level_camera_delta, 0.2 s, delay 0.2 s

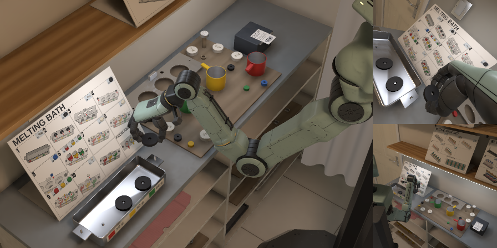R -121 1311 1191, 1 100 0, -98 1 19, 46, tips 19 22 148, 31 87 150, 8 88 150, -14 51 67. Base. Camera 1422, 0 72 69, 100 0 0

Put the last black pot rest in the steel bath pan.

R454499407500487501486t501510499i499494499m500496499r500500500 B500500500
